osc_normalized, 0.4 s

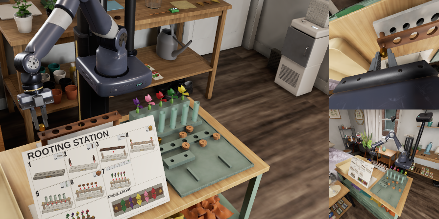R 407 -441 138, 36 1 -93, -2 100 0, 21. Base. Camera 1536 -715 1019, -67 47 -58, 53 85 8

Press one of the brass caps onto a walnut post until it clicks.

[0.005, 0.010, -0.007, 0.000, 0.000, 0.000, 1.00, 0.000, 0.000, 0.000]
